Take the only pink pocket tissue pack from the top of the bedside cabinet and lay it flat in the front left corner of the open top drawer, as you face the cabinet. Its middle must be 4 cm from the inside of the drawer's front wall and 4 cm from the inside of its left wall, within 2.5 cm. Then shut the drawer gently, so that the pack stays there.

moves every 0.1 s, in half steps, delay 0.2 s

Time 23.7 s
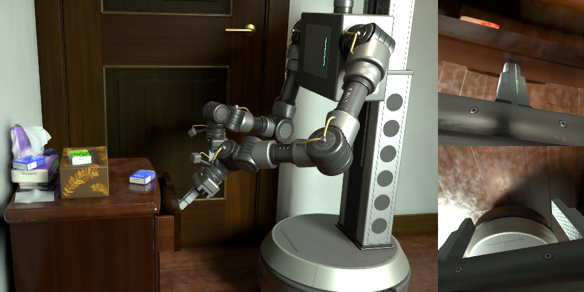C516 R502648688500600500481500598110e563616730 L474647597431571488482500598000e574590561

L468498494e475490510
L470498495
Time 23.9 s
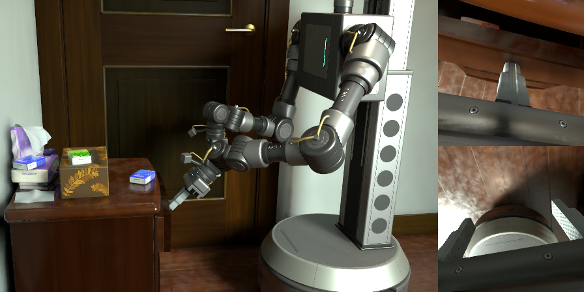C516 R502648688500600500481500598110e563616730 L467647596431571487482500598000e569590564

L476502496
L483500496
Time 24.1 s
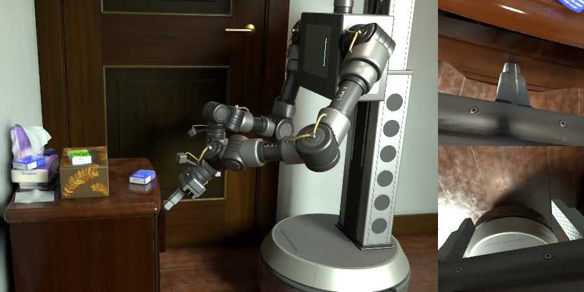C516 R502648688500600500481500598110e563616730 L464647595430571487482500598000e566589565

L490500498
hold
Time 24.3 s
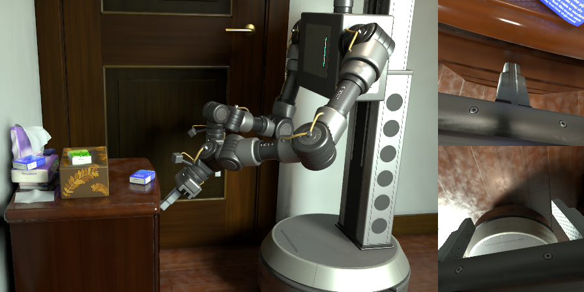C516 R502648688500600500481500598110e563616730 L461647595431571487482500598000e565589566

hold
L510498500
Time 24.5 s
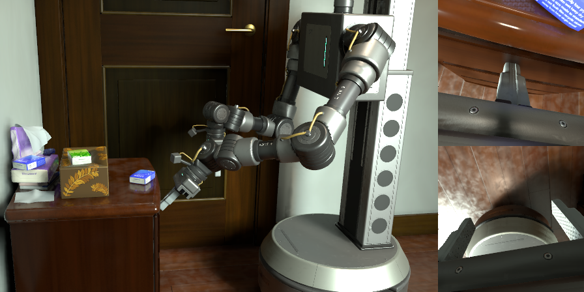C516 R502648688500600500481500598110e563616730 L461647595431571487482500598000e565589566

L528496505500498502540
L559492511498498500540
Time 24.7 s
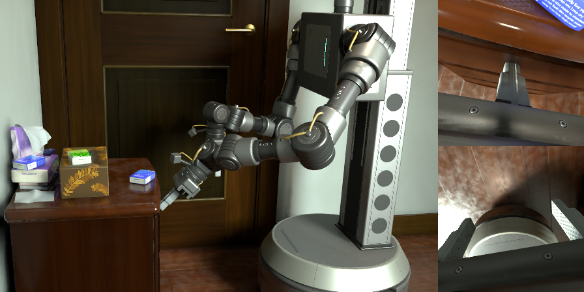C516 R502648688500600500481500598110e563616730 L461647595431571487482500598000e565589566

L579482513500500500540
L591476516500500500540e556500458
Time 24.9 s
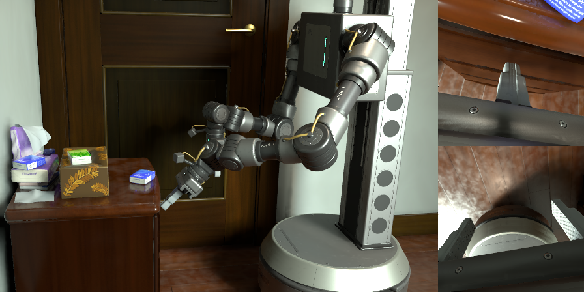C516 R502648689500600500481500598110e563616730 L465646595430571487481500598000e567589565

R500500500 L587474515500500500540e551494461
L567480512500500500540
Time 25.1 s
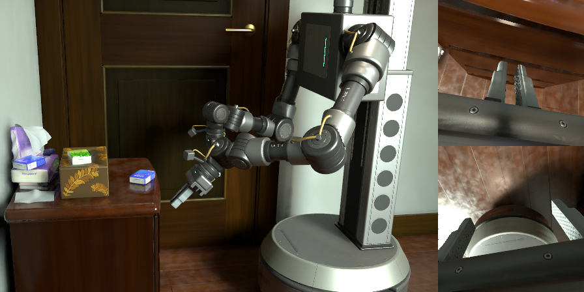C516 R502648688500600500481500598110e563616730 L475644597431571487481500598028e575590560

L547486510500500500540
L524494504500500500540
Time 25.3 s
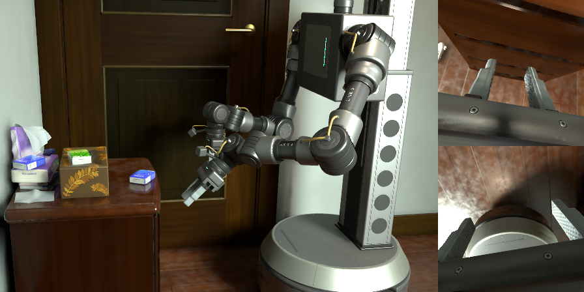C516 R502648688500600500481500598110e563616730 L483641599431571487481500598057e579589556

L510498502500500500539
hold
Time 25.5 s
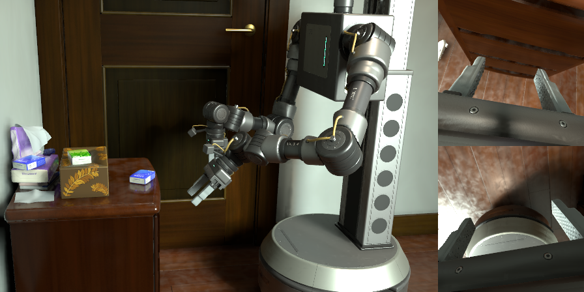C516 R502648688500600500481500598110e563616730 L486641599431571487481500598085e581589556

hold
hold
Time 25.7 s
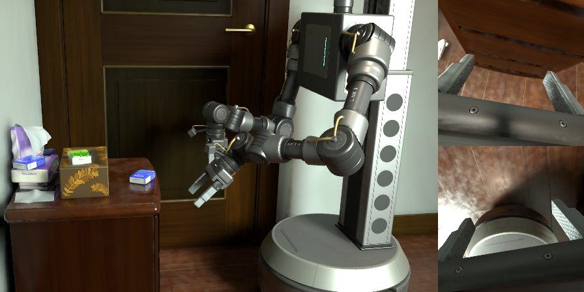C516 R502648688500600500481500598110e563616730 L486641599430571487481500598107e581589555

hold
hold
